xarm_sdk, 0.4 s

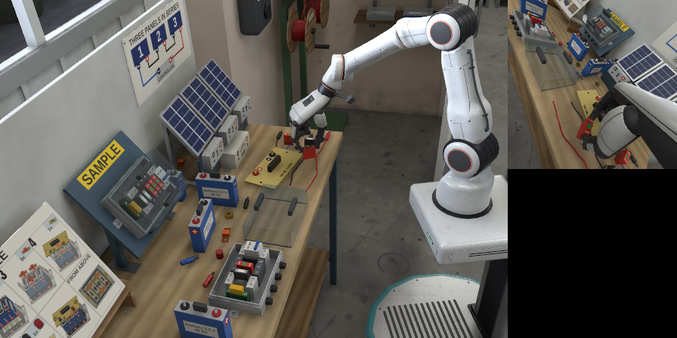R 481 -312 105, -1 -1 -100, 98 18 -1, 21, tips 21 35 176, 22 94 178, 9 62 93, -14 58 82, -30 58 74. Base. Camera 660 1188 1102, 1 -81 -58, -99 5 -9
arm.set_servo_cartesian([480.6, -312.1, 105.0, -179.3, 0.5, 100.2])
arm.set_gripper_position(133)
arm.move_thumb(21.1, 35.3, 176.4)
arm.move_index(22.1, 94.1, 177.9)
arm.move_middle(9.4, 61.7, 92.5)
arm.move_ring(-13.8, 58.0, 82.3)
arm.move_little(-30.3, 57.9, 74.4)
base.move(0.0, 0.0, 0.0)

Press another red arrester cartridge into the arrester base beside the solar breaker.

arm.set_servo_cartesian([526.0, -220.3, 120.2, -179.7, 0.3, 93.8])
arm.set_gripper_position(41)
arm.move_thumb(23.4, 61.9, 169.5)
arm.move_index(25.6, 68.5, 170.0)
arm.move_middle(9.4, 63.7, 88.4)
arm.move_ring(-14.3, 59.5, 80.2)
arm.move_little(-30.4, 58.7, 72.3)
base.move(0.0, 0.1, 0.0)
